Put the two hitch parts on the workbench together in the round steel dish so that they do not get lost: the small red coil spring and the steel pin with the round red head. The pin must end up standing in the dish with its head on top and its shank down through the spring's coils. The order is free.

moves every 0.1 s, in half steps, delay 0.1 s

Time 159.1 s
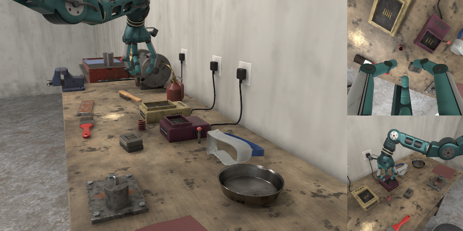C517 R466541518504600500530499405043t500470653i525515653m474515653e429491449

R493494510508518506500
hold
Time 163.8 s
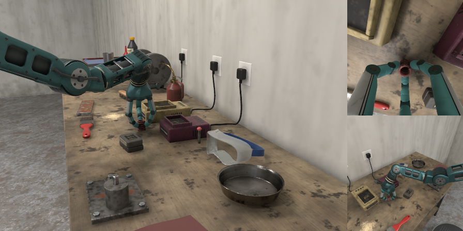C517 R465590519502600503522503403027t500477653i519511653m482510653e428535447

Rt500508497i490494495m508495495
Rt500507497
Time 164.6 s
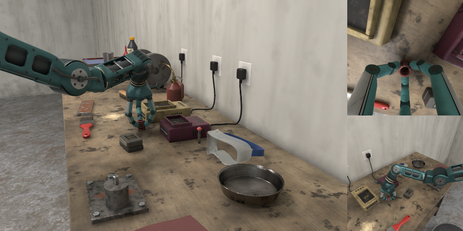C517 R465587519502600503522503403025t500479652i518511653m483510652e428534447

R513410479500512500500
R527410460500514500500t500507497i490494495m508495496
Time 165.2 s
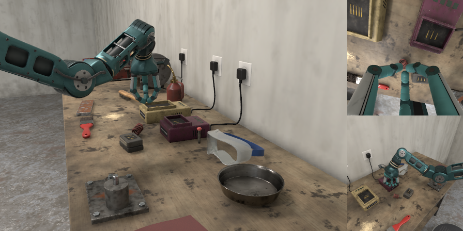C517 R475565504502600503508503400004t500487649i507504648m492505648e435537440

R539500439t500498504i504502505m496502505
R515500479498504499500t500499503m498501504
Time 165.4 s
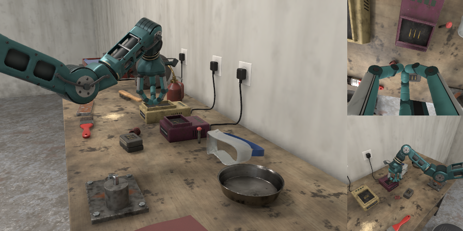C517 R481565495502600503501503400008t500485651i509505650m490506650e437539436

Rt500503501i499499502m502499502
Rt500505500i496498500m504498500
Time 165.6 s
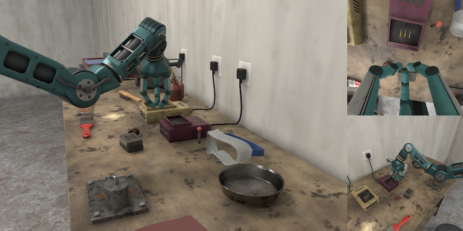C517 R482565494502600503501503400011t500485653i511507652m489507653e437539436

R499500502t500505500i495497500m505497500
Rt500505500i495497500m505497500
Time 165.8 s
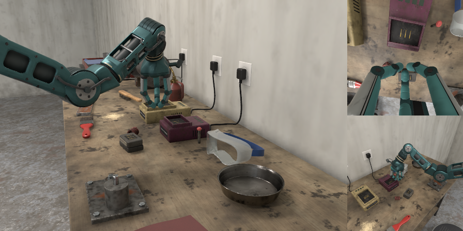C517 R482565494503600503501503400006t500488653i509505653m491505653e437539436

Rt500501500i500500499m501500500
R495502502500490496500t500493500i507504500m493504500
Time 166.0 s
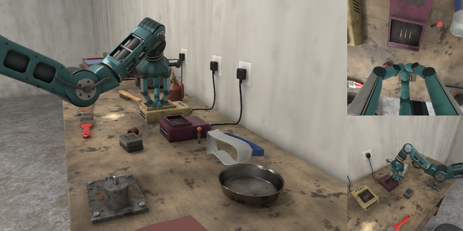C517 R482565494502600503501503400001t500491653i507504653m493504653e437539436

R486504506503476490500t500487499i512507499m488507499
R479506507503466486500t500483499i516509500m484509499
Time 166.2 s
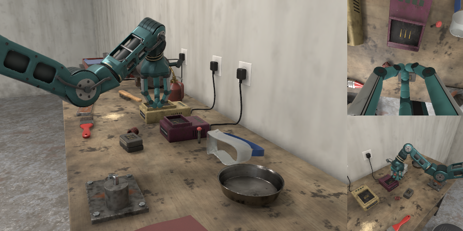C517 R481565494504600503506503400008t500487653i510506652m490506653e436540436

R479506507504464484500t500484500i515509500m485509500
R478508509504464484500
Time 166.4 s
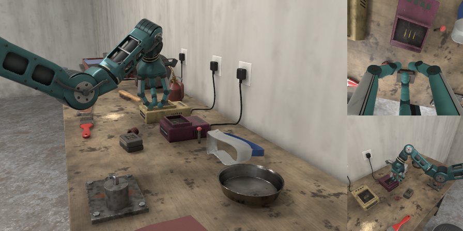C517 R479566495510599505519503402029t500476652i520511652m481511652e434542436

R476508508503464486500
R475508510503464486500i502501500
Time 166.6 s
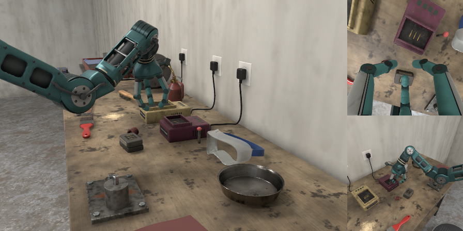C517 R477567496515599508531503405044t500469652i526515652m474515653e433544435

R477508511504464484500
R478508509504466484500
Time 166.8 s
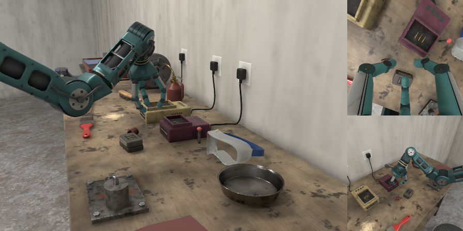C517 R475568498519598511544502410046t500469653i527516652m473516653e431546435

R478510509504466484500
R478508509504466484500
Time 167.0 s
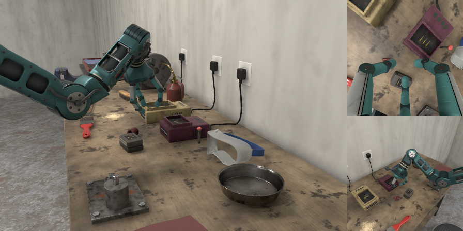C517 R472569499523596515555500416046t500469653i527516652m473516653e429548435

R479510507504466484500
R480508508505466482500
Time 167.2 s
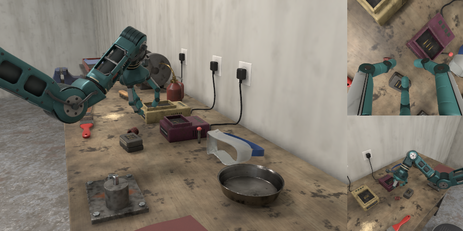C517 R470569500527594520565497424046t500469653i527516652m473516653e427550434

R482510509505466482500
R483510507505466482500
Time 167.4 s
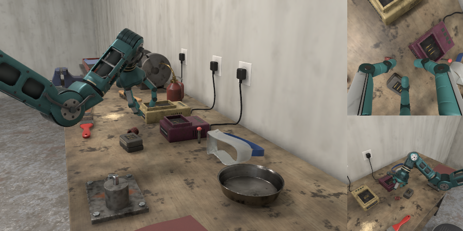C517 R468570501530592525573494432046t500469653i527516652m473516653e425552433

R483510507505466482500
R484510505505466482500
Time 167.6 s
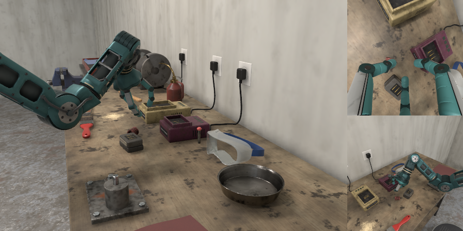C517 R466571502533589530581490442046t500469653i527516652m473516653e424554432

R486510506506466483500
R487512504507466481500
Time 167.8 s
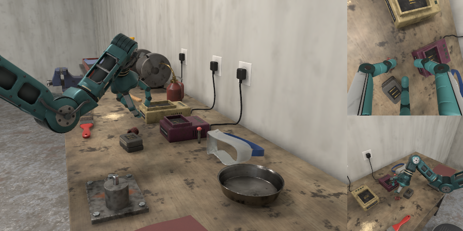C517 R465572503535587536587485452046t500469653i527516652m473516653e423555431

R487510504507468481500
R487510504507468481500
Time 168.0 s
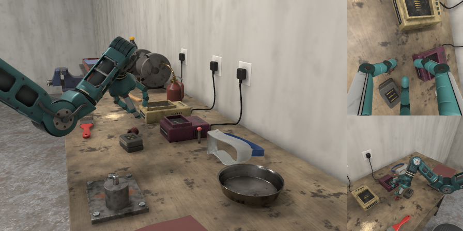C517 R463573503536583543591480463046t500469653i527516652m473516653e421557430

R489512504507468481500
R490512502507468481500
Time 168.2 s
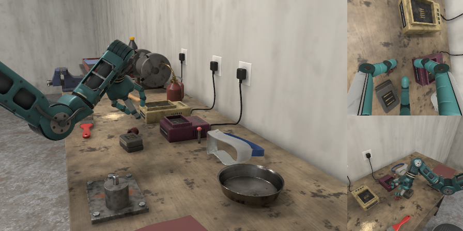C517 R462574504536579549593475473046t500469653i527516652m473516653e420559428

R491512500508468479500
R492512498508468479500
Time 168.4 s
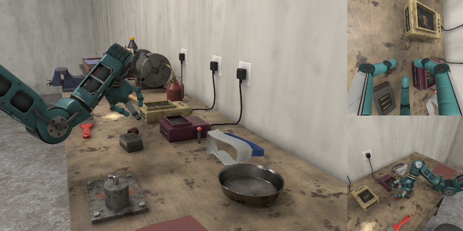C517 R461575504535575555593469483046t500469653i527516652m473516653e419561427

R493514496508468479500
R493514496510468480500
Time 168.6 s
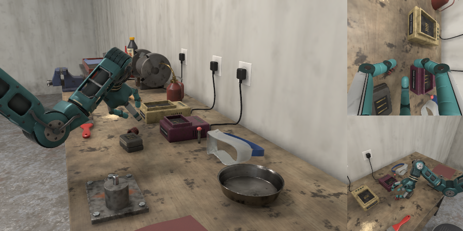C517 R460577504534571562592462493046t500469653i527516652m473516653e418562425

R494514495510468480500
R495516493508468479500
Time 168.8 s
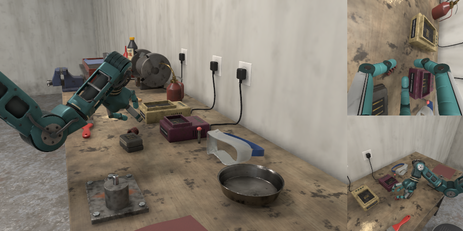C517 R459578504532566568589455502046t500469653i527516652m473516653e417564423

R494516490508468479500
R496512491505478485500
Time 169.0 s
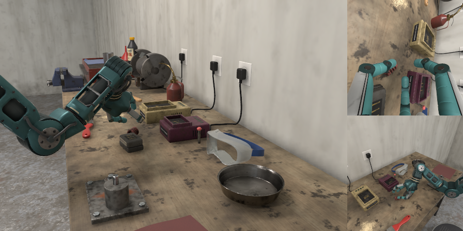C517 R459580504528562574585448511046t500469653i527516652m473516653e416565420

hold
hold
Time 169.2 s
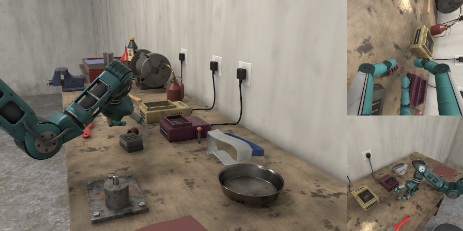C517 R458581503526559577582444515046t500469653i527516652m473516653e416566420

hold
R501514503
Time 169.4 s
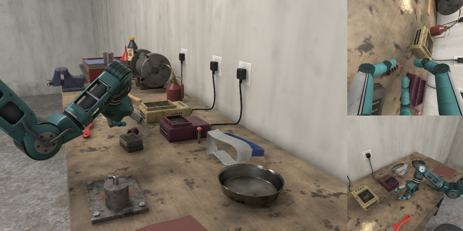C517 R458581503526559576582444515046t500469653i527516652m473516653e416566420

R501528503
R499538502
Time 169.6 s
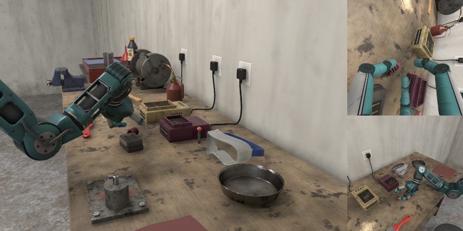C517 R458583503526559576582444515046t500469653i527516652m473516653e415566419

R500536500500502500500
R500532500
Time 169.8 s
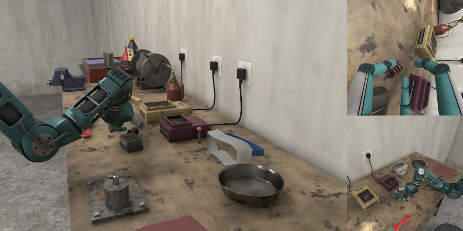C517 R458587503526559576582444515046t500469653i527516652m473516653e414567418

R500524500
R500514500
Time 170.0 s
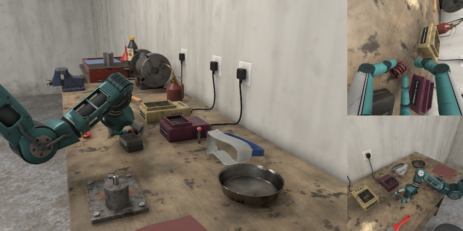C517 R458590503527559576582444515046t500469653i527516652m473516653e413568418

hold
R500500500
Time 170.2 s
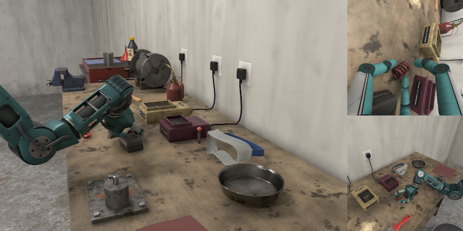C517 R458591503527559576582444515046t500469652i527516652m473516653e413568418

Rt500503500i498499500m503498500
Rt500508500i493496500m505497500
Rt500510500i491495500
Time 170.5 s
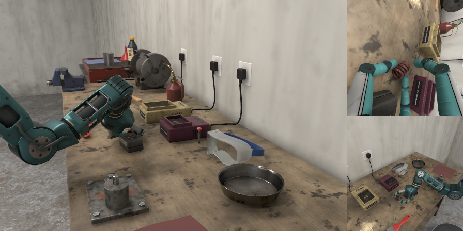C517 R458591503527559576582444515041t500472653i525515652m475514653e413568418

Rt500505500i496498500m505497500
Rt500500499i496498500m501499500
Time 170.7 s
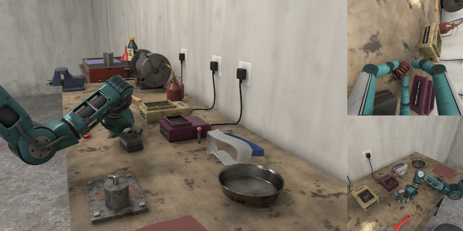C517 R458591503527559576582444515033t500476653i520512652m476514653e413568418

Rt500503498i497498498m506497497
Rt500507497i493496496m509495495
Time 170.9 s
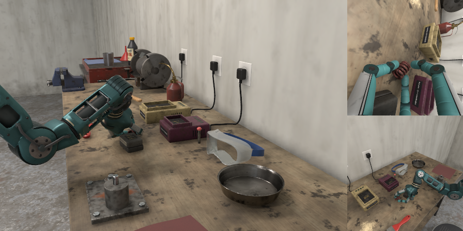C517 R458591503527559576582444515032t500475652i519511652m477513653e413568418

Rt500510496i491495495m512493494
Rt500510497m510494496
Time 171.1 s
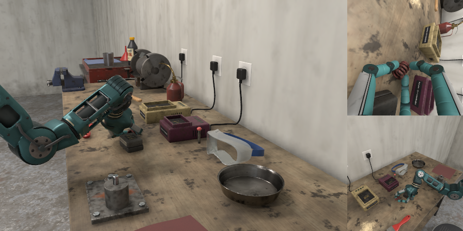C517 R458591503527559576582444515027t500476652i515508649m479512652e413568418

hold
Ri499499500
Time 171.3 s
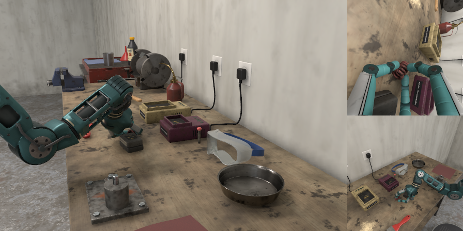C517 R458591503527559576582444515024t500477652i511506648m478513652e413568418

Rt500508497m511494495
hold
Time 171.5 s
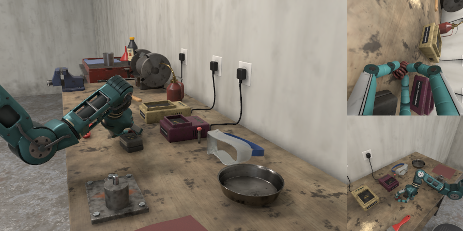C517 R458591503527559576582444515024t500477652i511506648m478513652e413568418

R500498500
R500486500
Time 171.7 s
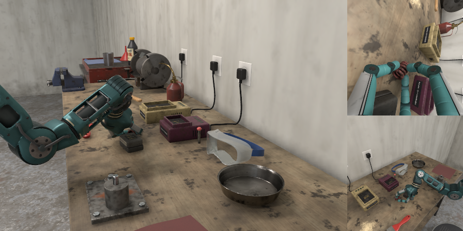C517 R458591503527559576582444515024t500477652i511506648m478513652e413568418

R500472500
R500464500
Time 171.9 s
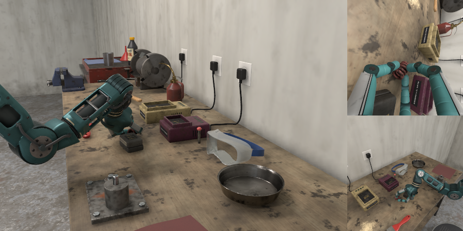C517 R458588503527559576582444515024t500477652i511506648m478513652e414567418

R500462500
R500468500
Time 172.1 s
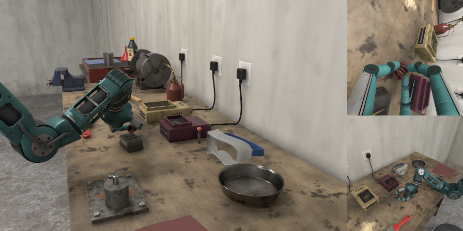C517 R458584503527559576582444515024t500477652i511506648m478513652e415567419

R500474500
hold
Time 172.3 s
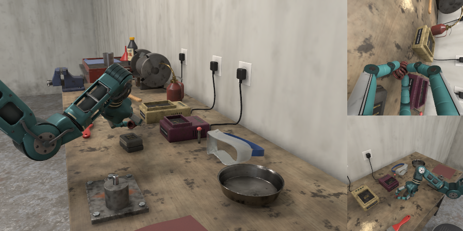C517 R458581503527559576582444515024t500477652i511506648m478513652e415566420

hold
R498500499
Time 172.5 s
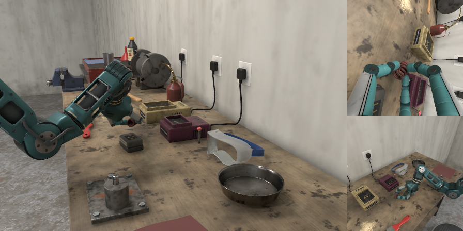C517 R458581503527559576582444515024t500477652i511506648m478513652e416566420

hold
R503496499
R513480502502508505500
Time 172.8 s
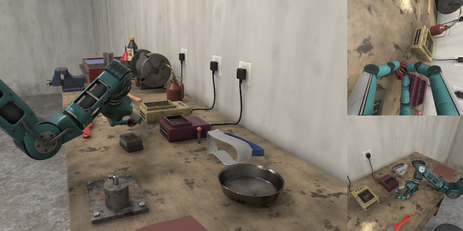C517 R458580503527559576582444515024t500477652i511506648m478513652e416566420

R523462503503516513500
R536450500504524518500
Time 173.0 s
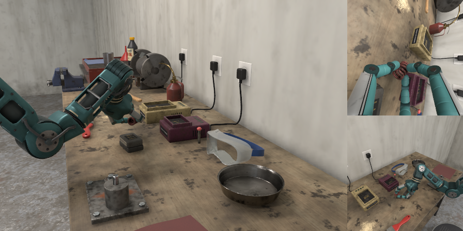C517 R461577503528560575585448510024t500477652i511506648m478513652e418564421

R543446495505528521500
R547446490504532522500
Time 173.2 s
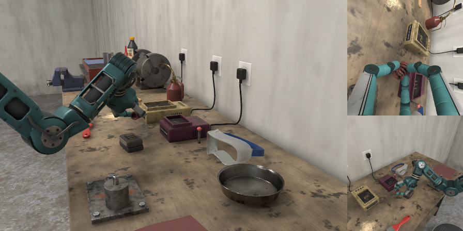C517 R465571503531560573589454500024t500477652i511506648m478513652e421562422

R550450485504532522500
R550458480503530521500
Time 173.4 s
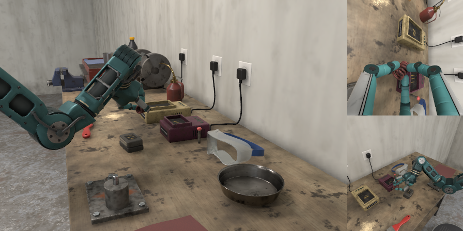C517 R470566501535562570592462489024t500477652i511506648m478513652e425559423

R552464477502530523500
R552468472502530523500
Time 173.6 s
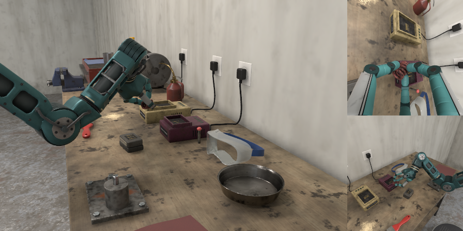C517 R476562499537565567593469479024t500477652i511506648m478513652e428557423

R554472469503532521500
R553476466501532521500
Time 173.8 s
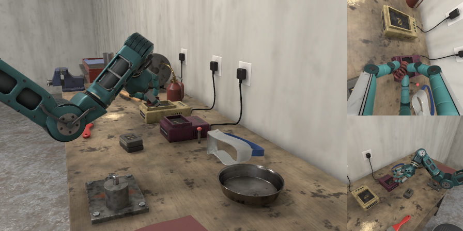C517 R481559496539567563592477468024t500477652i511506648m478513652e432555422

R551478465500530522500
R553482462500530522500
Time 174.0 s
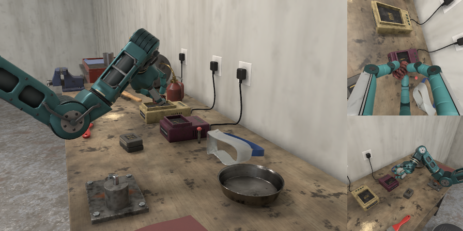C517 R487557492540571558589485458024t500477652i511506648m478513652e435553421

R552484459503532521500
R551488456503532521500
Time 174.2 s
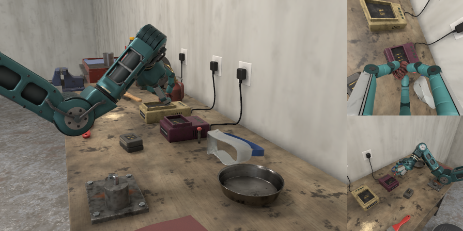C517 R492556487540574554585492448024t500477652i511506648m478513652e438551420

R552490454502530523500
R551492452502530523500
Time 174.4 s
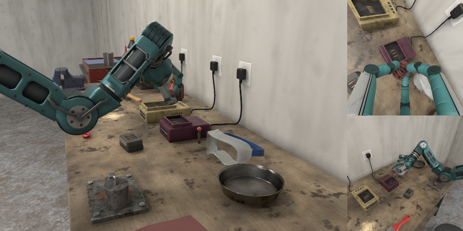C517 R498555483540577550579500439024t500477652i511506648m478513652e441549418

R549494451503532521500
R548498450503532521500
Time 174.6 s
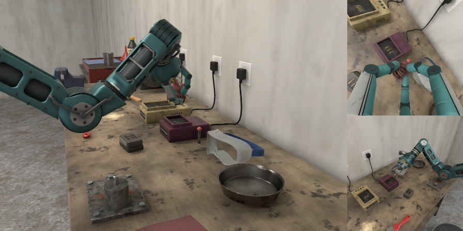C517 R503554477539579547571506430024t500477652i511506648m478513652e444547415

R547500447503530521500
R547500447503530521500
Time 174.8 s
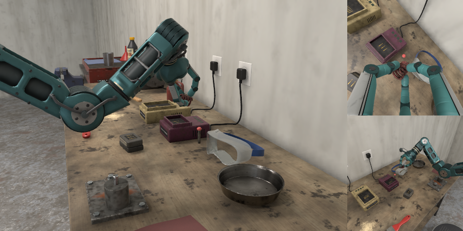C517 R508554472537582543562513423024t500477652i511506648m478513652e446546413

R545502446503532521500
R543504446504532520500
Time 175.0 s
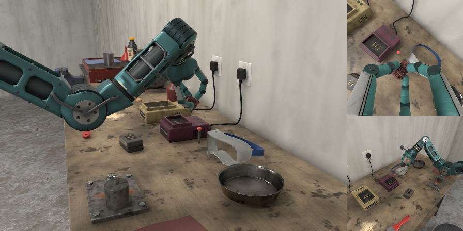C517 R513555466535585540552518416024t500477652i511506648m478513652e449544410

R541508445504530520500
R539508444505530521500
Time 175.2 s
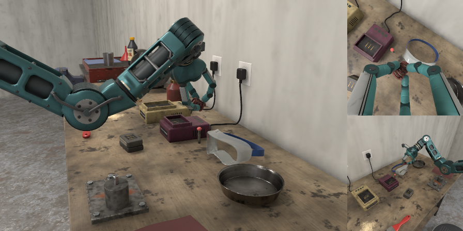C517 R517556460533587537541523412024t500477652i511506648m478513652e450543407

R539510441505532521500
R539510441505532521500
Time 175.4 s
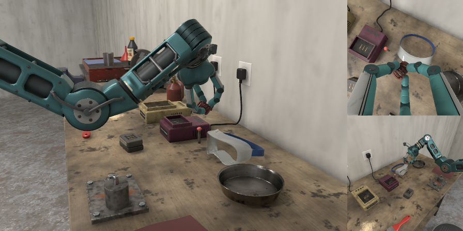C517 R521557454530588536528527408024t500477652i511506648m478513652e452542404

R537512440505532521500
R534514441507532521500
